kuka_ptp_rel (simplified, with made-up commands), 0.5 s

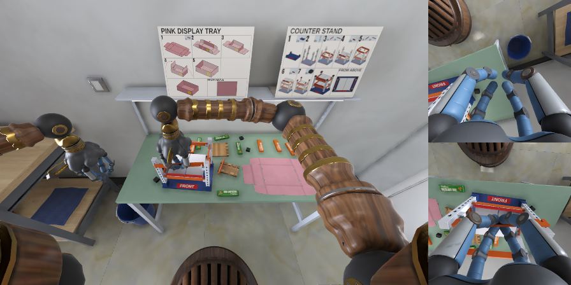R joints 7 86 -83 110 88 -97 53, 490 156 240, 0 1 -100, 66 75 0, 8, tips 0 -14 178, 13 -1 177, -1 14 178, -13 1 178. L joints 93 98 -98 124 91 -79 -34, 475 520 187, 0 0 -100, -42 91 1, 22, tips 0 21 179, 21 0 178, 0 -20 179, -21 0 179. Torso joints 319. Base. Head 0 46. Camera 117 4 765, 69 0 -72, 0 -100 0

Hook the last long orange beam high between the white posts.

R: PTP_REL {A1 0.71, A2 -0.49, A3 -0.07, A4 -1.12, A5 -0.48, A6 -0.10, A7 4.62}
R: GRIP(0.0)
R: SET_thumb({thumb_x -1.0, thumb_y 0.0, thumb_z -0.3})
R: SET_index({index_x 0.5, index_y 1.1, index_z 0.5})
R: SET_middle({middle_x 1.1, middle_y 0.1, middle_z 0.1})
L: GRIP(21.5)
